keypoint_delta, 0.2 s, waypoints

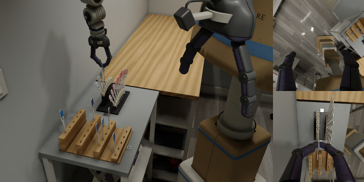R -141 548 1057, 7 99 10, 96 -4 -28, 0, tips 0 -6 145, 0 7 146. L 131 233 379, 0 100 0, -50 0 87, 126, tips 0 75 146, 0 -74 147. Base. Camera 770, 1 54 84, 100 -2 0

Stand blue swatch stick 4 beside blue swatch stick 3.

R499504501497500501505499498t500514493i500478488 L500500500500500500500500500 B500500501
